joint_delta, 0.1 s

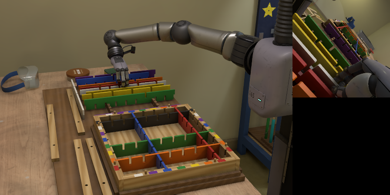R joints 104 67 53 41 -27 -103 -119, 428 -446 64, -1 18 -98, 0 98 18, 1, tips 12 33 104, 20 46 106, 4 46 105, -8 29 52. Torso joints 759. Base. Camera 754 945 636, -26 -88 -40, -96 29 0

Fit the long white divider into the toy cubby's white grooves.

R554505499509482473535499t502519492i497491496m500491495r500500500 B500500500
